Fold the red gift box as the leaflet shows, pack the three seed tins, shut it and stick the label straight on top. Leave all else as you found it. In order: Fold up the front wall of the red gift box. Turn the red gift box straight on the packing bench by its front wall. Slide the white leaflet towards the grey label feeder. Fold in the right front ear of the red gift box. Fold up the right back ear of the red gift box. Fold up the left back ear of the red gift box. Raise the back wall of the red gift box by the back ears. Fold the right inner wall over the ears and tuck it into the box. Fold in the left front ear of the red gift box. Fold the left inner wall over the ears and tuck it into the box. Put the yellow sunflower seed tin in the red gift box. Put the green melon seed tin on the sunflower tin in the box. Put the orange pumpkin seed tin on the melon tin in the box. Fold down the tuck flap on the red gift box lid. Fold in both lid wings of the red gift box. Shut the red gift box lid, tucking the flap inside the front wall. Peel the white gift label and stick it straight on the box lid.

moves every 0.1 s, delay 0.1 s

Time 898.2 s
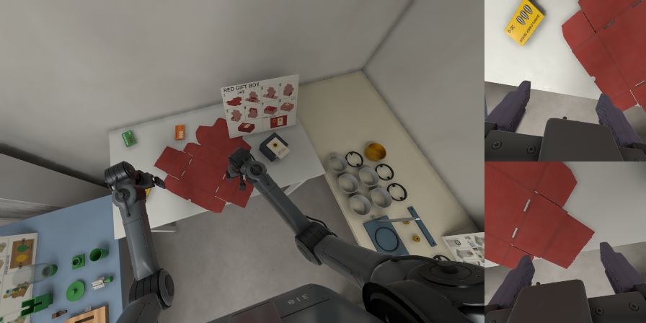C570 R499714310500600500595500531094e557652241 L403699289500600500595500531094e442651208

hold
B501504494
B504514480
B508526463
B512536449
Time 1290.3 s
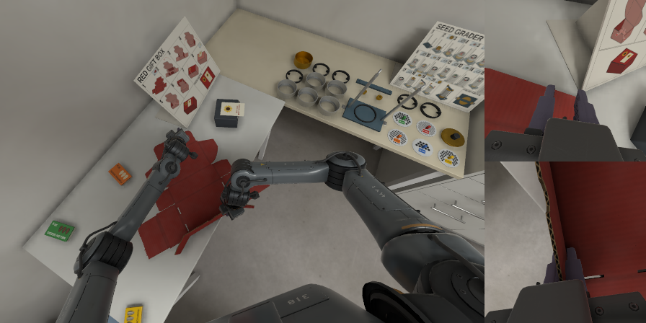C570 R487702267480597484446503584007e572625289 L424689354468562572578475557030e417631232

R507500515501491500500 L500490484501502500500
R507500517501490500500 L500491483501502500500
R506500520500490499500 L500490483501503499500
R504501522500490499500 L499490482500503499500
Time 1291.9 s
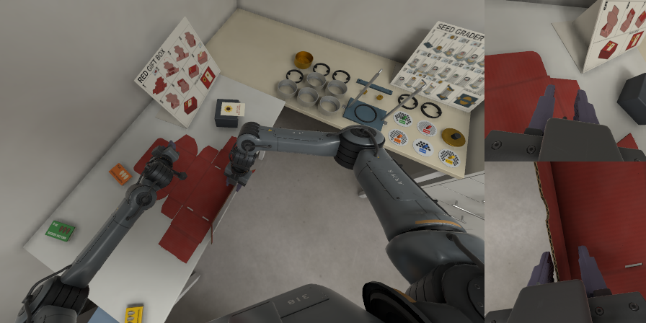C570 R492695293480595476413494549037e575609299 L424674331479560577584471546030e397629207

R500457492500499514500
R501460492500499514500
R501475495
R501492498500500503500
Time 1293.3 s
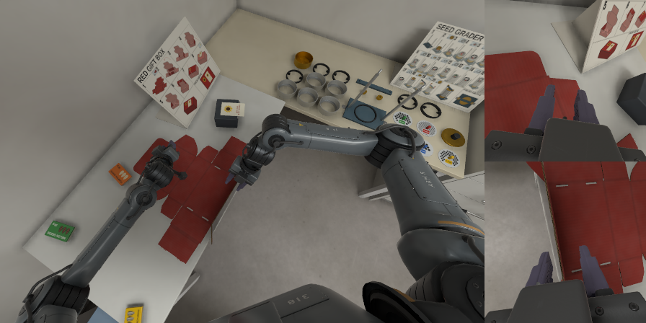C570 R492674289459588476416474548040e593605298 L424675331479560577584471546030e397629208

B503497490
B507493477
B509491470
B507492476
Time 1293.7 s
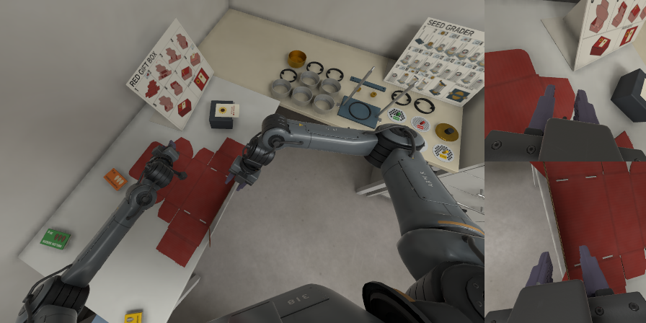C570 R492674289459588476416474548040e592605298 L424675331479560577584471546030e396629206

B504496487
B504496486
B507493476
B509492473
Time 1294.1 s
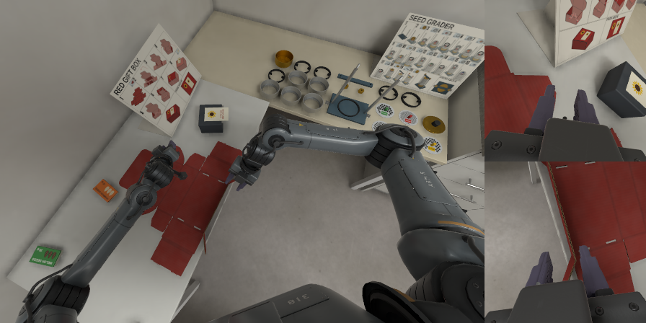C570 R492674289459588475416474548040e592605298 L423675331479560577584471546030e397629206

B506494482
B504496488
B506495481
B509493472
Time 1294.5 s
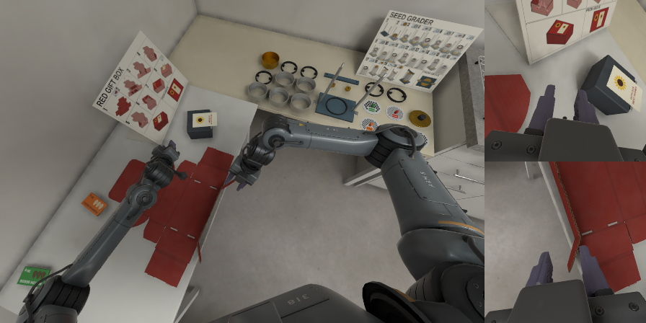C570 R492674289459588475416474548040e593605298 L424675331479560577584471546030e397629207

B509493474
hold
hold
hold
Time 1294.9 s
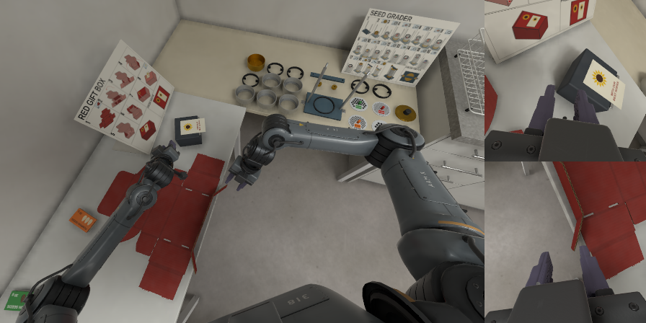C570 R493674290459588476416474548040e593605297 L424674332479560577584470546030e396630208

hold
hold
hold
hold
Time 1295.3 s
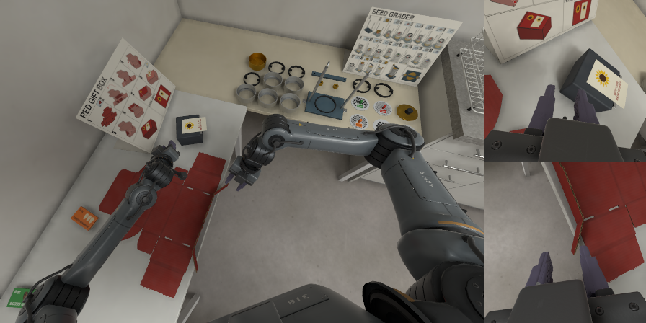C570 R492674289459588476416474548040e593605298 L424675331479560577584471546030e397629207

hold
R500500501
hold
L496500499501501500500
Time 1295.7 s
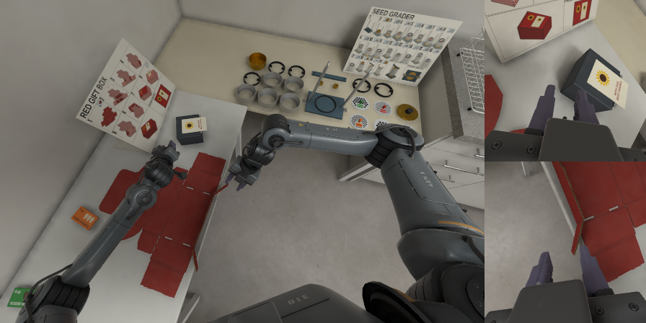C570 R492674290459588476416474548040e593605298 L424675331479560577584471546030e397629208

R500500499 L480498497504506499500
L463497495507511497500
L454496494508513497500
L455496494509514497500
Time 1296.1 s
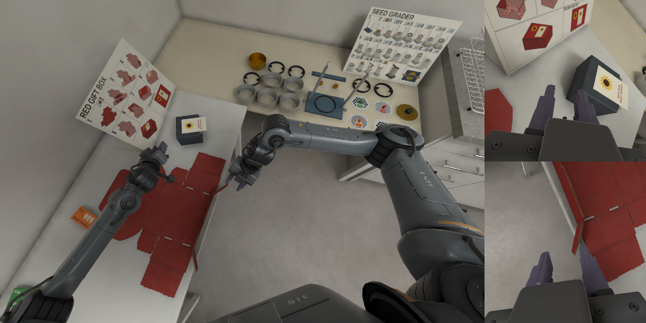C570 R492674289459588476416474548040e593605298 L413674330489555583587466534030e392626202

L457496494509514497500e480478481
L457496493509514497500e483480487
L456495494509514496500e488484491
L457495493509513496500e492489497
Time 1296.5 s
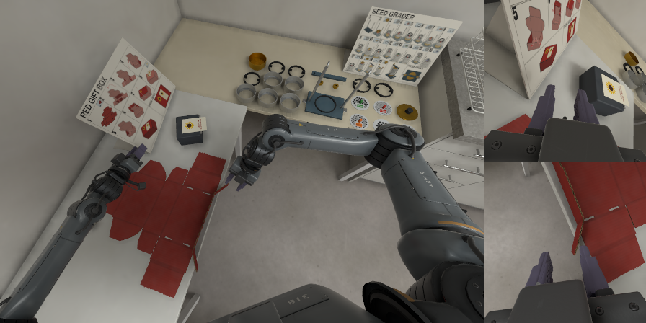C570 R492674289459588476416474548040e593605298 L396672327507545589591460513030e383617193

L457495494509513497500
L461496494508512497500
L478497496505507498500
L494499499
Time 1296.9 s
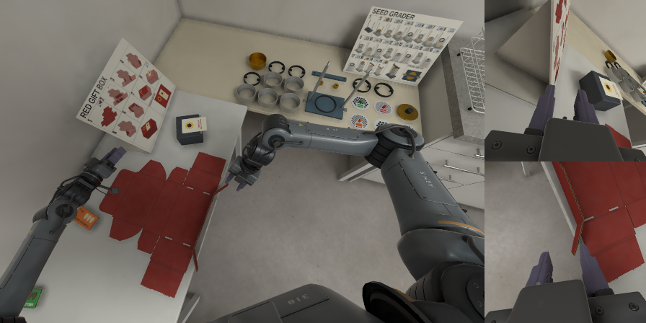C570 R492674289459588476416474548040e593605298 L376670324527531591589455489030e381614194

hold
L501500500500500500500
L500500500
R500506500e500506500 L499506500e500505501
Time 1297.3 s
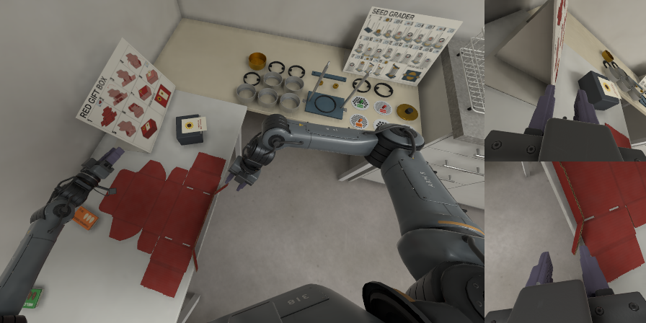C570 R492674289459588476416474548040e593605298 L376670324528530591588455488030e381614195

R500514500e500514500 L500514500e500514501
R500520500e500520500 L501520500e500520501
R500520500e500520500 L501521500e500520500
R500517500e500518500 L500516500e499518500
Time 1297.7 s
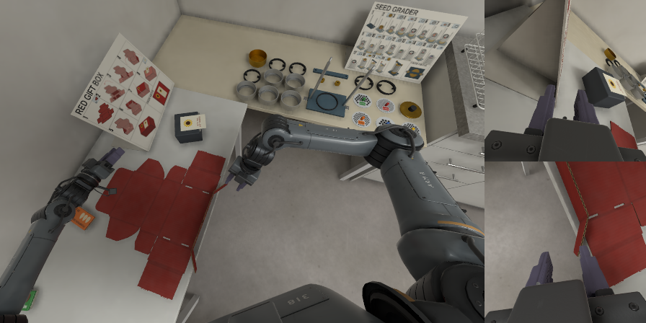C570 R492675289459588476416474548040e593604298 L376671324528531591588455488030e381612195

R500509500e500510500 L500509500e499510499
Le500503500
hold
hold
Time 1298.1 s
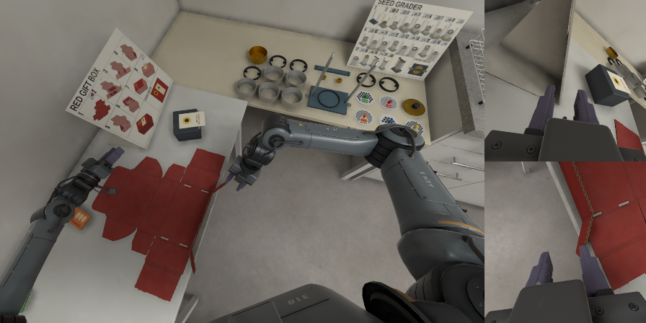C570 R492674289459588476416474548040e593605298 L376670324528530591588455488030e381614195

hold
L506507520500501499500
L511514539499501498494
L514512541
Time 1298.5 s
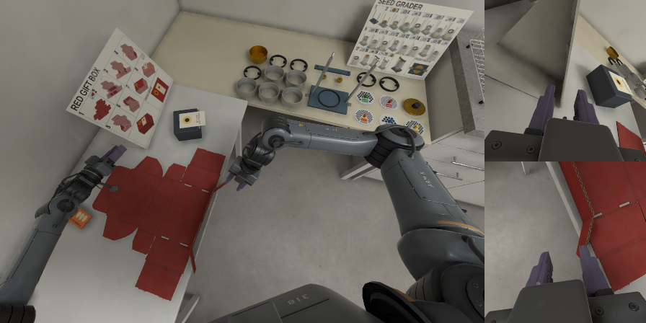C570 R492674289459588475416474548040e593605298 L378673329529530591588454487030e382615199

L510509529
L504506513
hold
L500501500
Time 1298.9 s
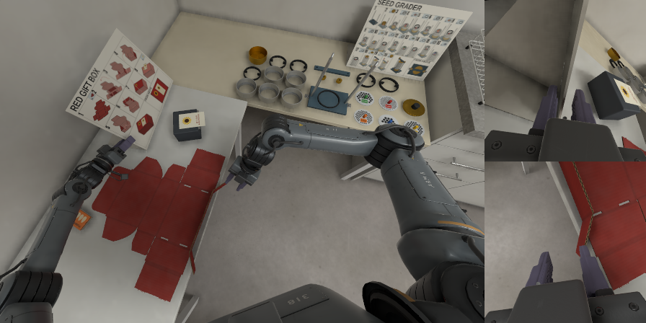C570 R492674289459588476416474548040e593605298 L381676340530531590587453487024e389618213

L500501500500500499476
hold
hold
hold
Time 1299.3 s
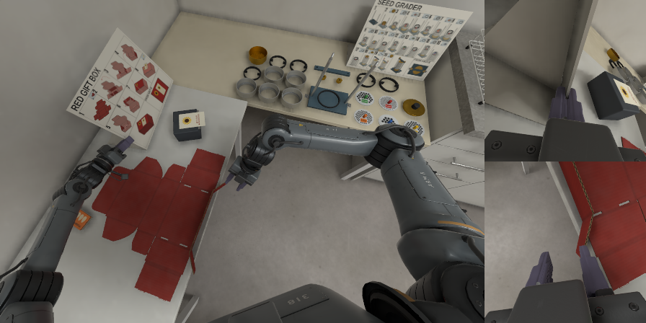C570 R492674289459588476416474548040e593605298 L381676340530530590587452487003e389618213

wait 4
L499500499
hold
hold
hold
L496500495501503501500
L492500490501507501500
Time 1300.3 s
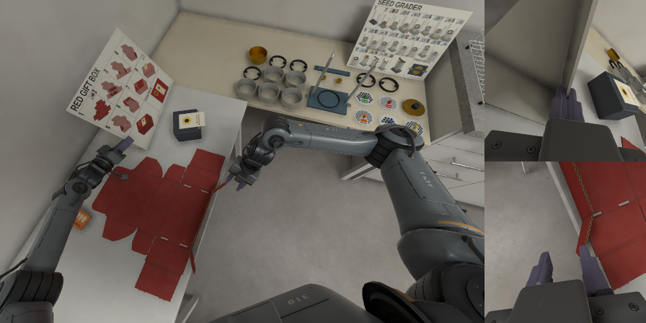C570 R492674289459588476416474548040e593605298 L381676340530530590587452487003e389618213

L490500487500508501500
L491500488500508501500
L492500488500508501500
L492500489500508501500
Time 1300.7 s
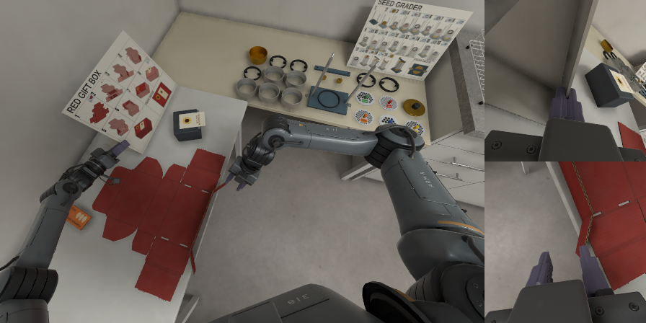C570 R492674289459588476416474548040e593605298 L377676334541530586585452477003e388615216

L491500489500508501500
L492500489500507501500
L495500494
L498500498500501500519
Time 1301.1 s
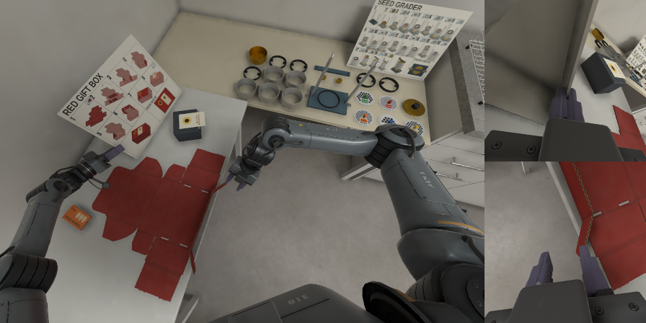C570 R492674289459588476416474548040e593605298 L374676329550530581582452467003e388611222

hold
hold
hold
hold
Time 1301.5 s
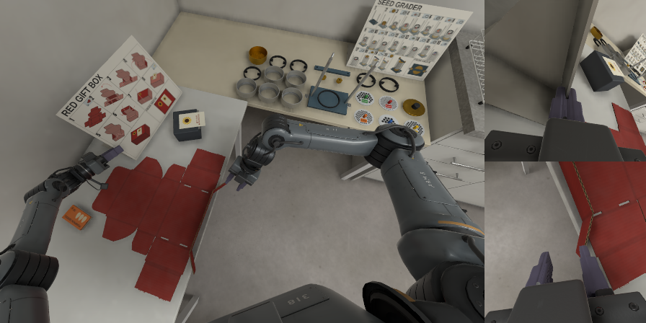C570 R492674289459588476416474548040e593605298 L373676329551530580581452467007e389611223

hold
L500499499
L495497493
L490495485500500500503
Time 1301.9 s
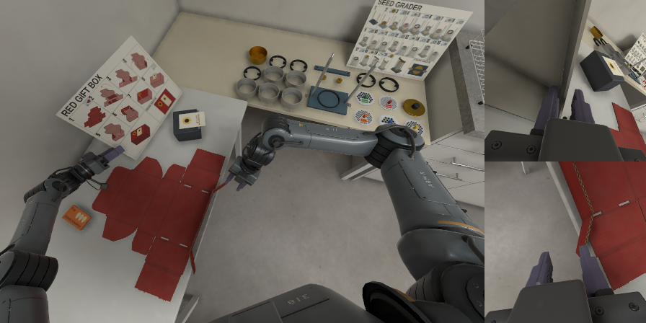C570 R492674289459588476416474548040e593605298 L373676329551530580581452466022e388611223

L488493481
L489494482
L493496490
hold
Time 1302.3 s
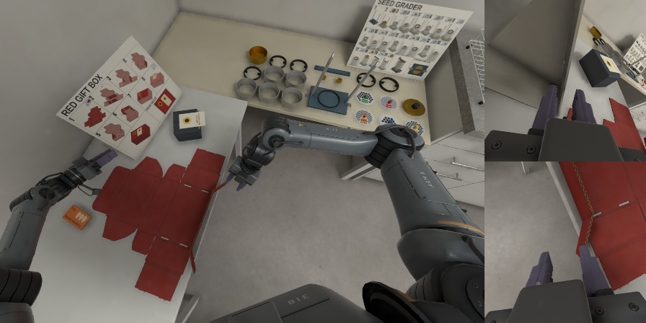C570 R492674289459588476416474548040e593605298 L369673321551531580581452466025e384609215

hold
hold
hold
hold
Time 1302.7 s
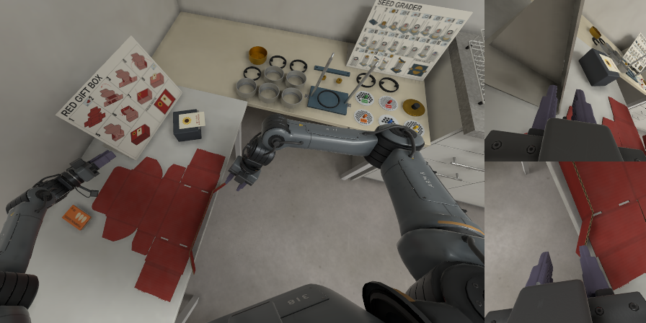C570 R492674289459588476416474548040e593605298 L368673321551530580581452466025e383609214

hold
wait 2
R500499500 L500499500
R500495500e500495500 L500495500e498495497
R500489500e500489500 L500489499e499489498
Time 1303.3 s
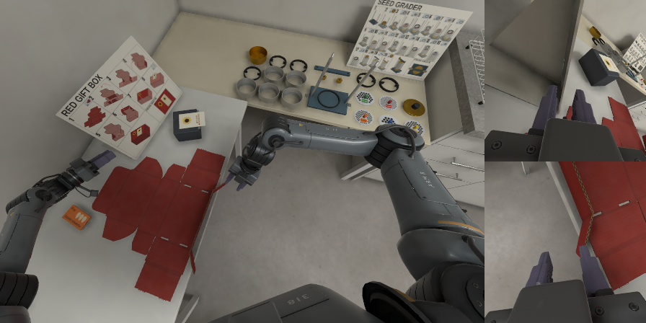C570 R492674289459588476416474548040e593605298 L368673321551530580581452466025e383609214

R500484500e500484500 L500484499e500484500
R500480500e500480500 L500480500e500480499
R500476500e500478501 L500476500e498477497
R500475500e500477501 L500474500e497477497
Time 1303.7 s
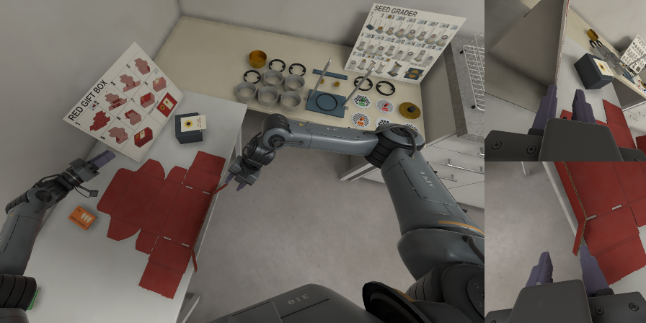C570 R492673289459588476416474548040e593606298 L368672321551530580581452466025e383610213

R500476500e500478501 L500476500e498478498
R500478500e500479500 L500479500e500479500
R500479500e500479500 L500479500e500479501
R500480500e500480500 L501479501e500479500
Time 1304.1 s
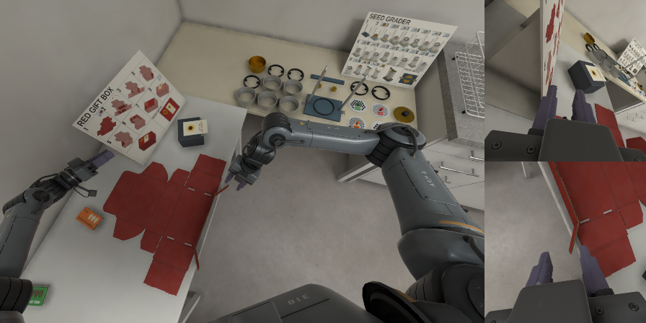C570 R492672289459588476416474548040e594606298 L368671321551530580581452466025e382609212

R500481500e500480500 L500480500e500480501
R500480500e500480500 L500480500e500480501
R500479500e500480500 L500480500e500480500
R500481500e500480500 L500481500e500480500
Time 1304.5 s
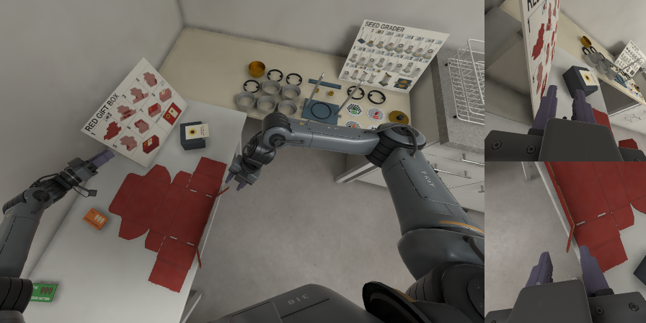C570 R492672289459588476416474548040e594606298 L368671321551530580581452466025e382609212

R500481500e500480500 L500481500e500480500
R500480500e500480500 L500480500e500480501
R500479500e500480500 L500479500e500480500
R500481500e500481500 L500481500e501481500
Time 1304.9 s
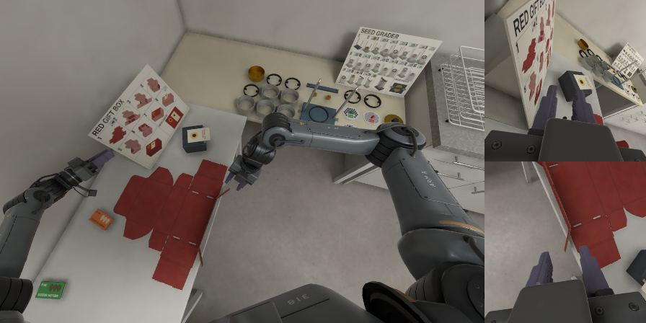C570 R493672289459588476416474548040e594606298 L368671321551530580581452466025e382609212

R500482500e500481500 L500482500e501481501
R500481500e500480500 L501480500e500480500
R499480500e500480500 L500479500e500480500
R499483500e499482500 L500483500e502481502
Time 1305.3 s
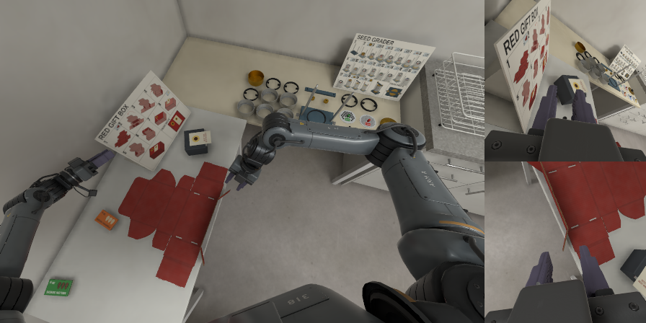C570 R492672289459588476416474548040e594606298 L368671321551530580581452466025e382609212

R500488500e500484499 L500489500e503484505
R501494500 L500494500e502491504
R501498500
hold
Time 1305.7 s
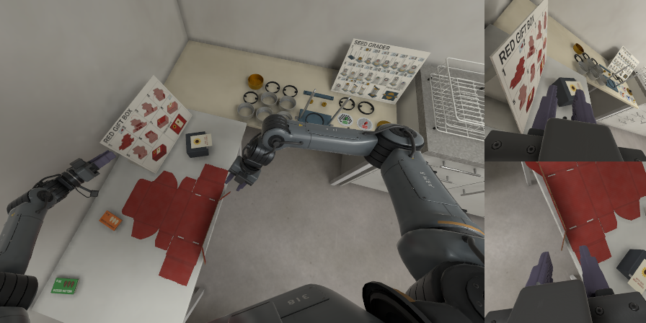C570 R492674289459588476416474548040e593605298 L368673321551530580581452466025e383609214

hold
hold
hold
B502499505
B506495518
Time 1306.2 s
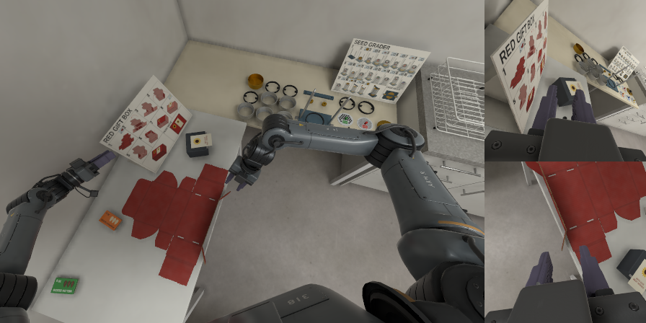C570 R492674289459588476416474548040e593605298 L368673321551530580581452466025e383609214

B512489535
B518485550
B522482560
B523482562
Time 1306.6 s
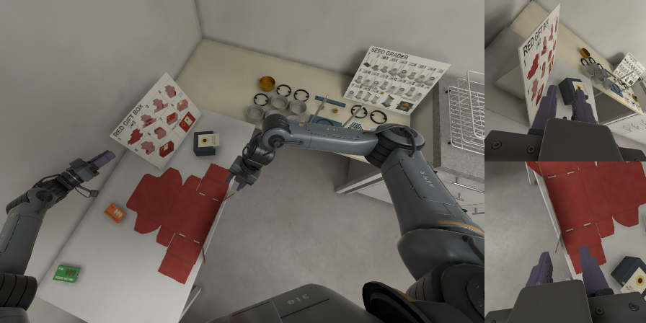C570 R493674289459588476416474548040e593605298 L368673321551530580581452466025e383609214

B521484556
B516487545
B510491529
B505496513
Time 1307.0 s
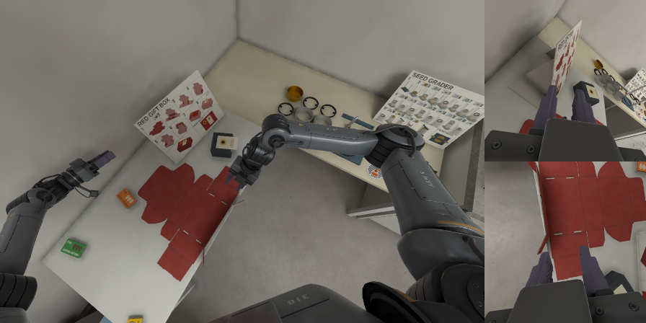C570 R492674290459588476416474548040e593605298 L368673321551530580581452466025e383609213

B503495512
B507489527
B512482545
B516478557
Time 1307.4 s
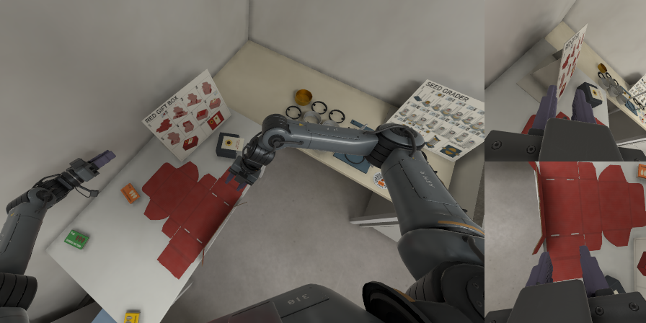C570 R492674289459588475416474548040e593605298 L368673321551530580581452466025e383609214

B517476561
B516477558
B514480549
B510486534
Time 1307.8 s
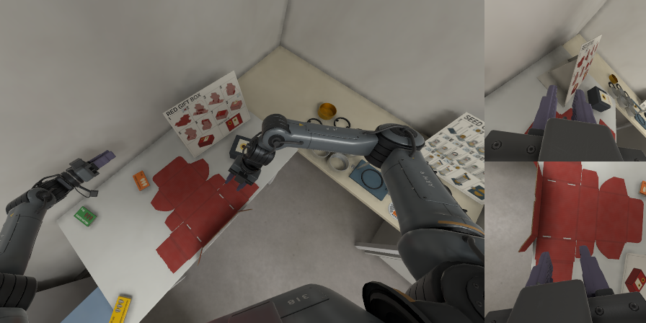C570 R492674289459588476416474548040e593605298 L368673321551530580581452466025e383609214

B505493517
B502496511
B502491521
L500500500 B505482539
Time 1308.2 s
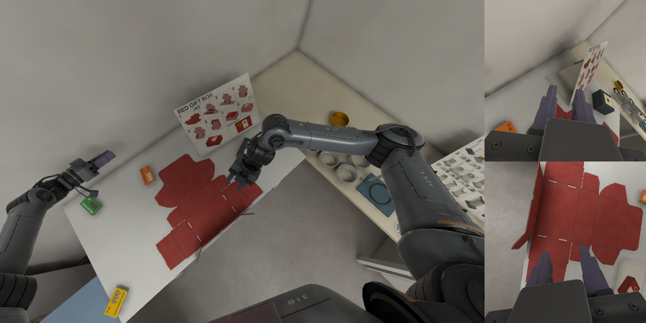C570 R492674289459588475416474548040e593605298 L368673321551530580581452466025e383609214

B508476554
B510473561
B510472560
B508475553
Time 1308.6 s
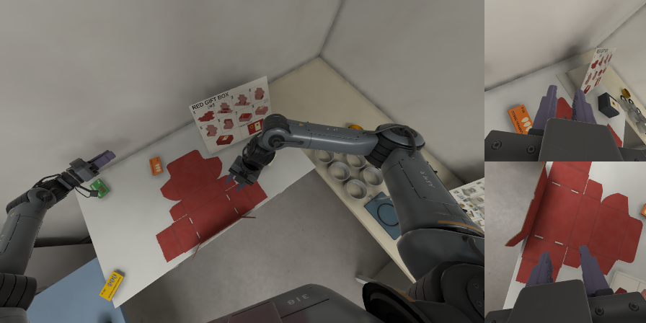C570 R492674289459588476416474548040e593605298 L368673321551530580581452466025e383609214

B506482541
B503490524
hold
hold
